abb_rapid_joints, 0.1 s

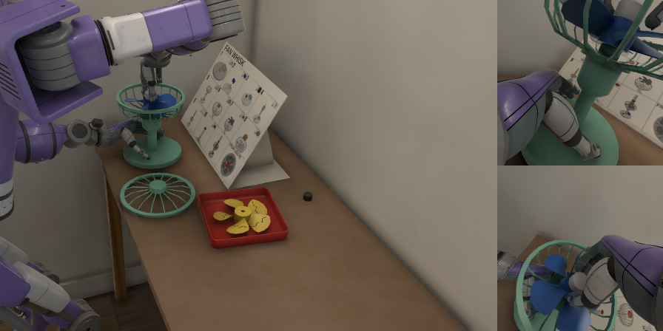R joints 125 23 -119 107 71 -31 35, 460 55 203, -1 -1 -100, 49 87 -1, 39, tips 15 20 124, 23 74 125, 6 74 125, -10 41 66. L joints 7 1 -9 99 37 -11 21, 461 51 41, 51 -71 -49, -86 -48 -19, 96, tips 18 7 123, 21 -106 124, 4 -106 125, -13 -107 122. Torso joints 453. Base. Camera -382 -994 822, 66 53 -53, 66 -75 7
T_ROB_R: MoveAbsJ [124.6,23.3,-118.7,107.1,70.9,-31.3,35.5], vmax, fine, tool0;
T_ROB_R: g_MoveTo 39.5;
T_ROB_R: Set_thumb [15.3,19.5,124.3];
T_ROB_R: Set_index [23.4,74.0,125.1];
T_ROB_R: Set_middle [6.5,73.9,125.1];
T_ROB_R: Set_ring [-9.9,40.6,66.3];
T_ROB_L: MoveAbsJ [6.5,0.7,-9.1,99.2,37.3,-11.3,21.2], vmax, fine, tool0;
T_ROB_L: g_MoveTo 96.0;
T_ROB_L: Set_thumb [17.6,6.6,122.9];
T_ROB_L: Set_index [21.1,-105.7,124.2];
T_ROB_L: Set_middle [4.1,-106.2,125.3];
T_ROB_L: Set_ring [-12.7,-106.5,121.5];
Set_torso [453.4];
Set_base [0.0,0.0,0.0];

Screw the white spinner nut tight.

T_ROB_R: MoveAbsJ [123.3,23.7,-117.5,101.9,93.1,-28.6,1.7], vmax, fine, tool0;
T_ROB_R: g_MoveTo 39.8;
T_ROB_R: Set_thumb [15.5,19.6,124.3];
T_ROB_R: Set_index [23.3,74.1,125.1];
T_ROB_R: Set_ring [-9.9,40.7,65.8];
T_ROB_L: MoveAbsJ [6.6,0.8,-9.3,98.5,37.3,-11.1,21.1], vmax, fine, tool0;
T_ROB_L: Set_thumb [10.0,7.1,122.1];
T_ROB_L: Set_middle [4.0,-106.2,125.3];
T_ROB_L: Set_ring [-14.7,-104.5,122.5];
Set_base [-0.1,0.0,0.0];
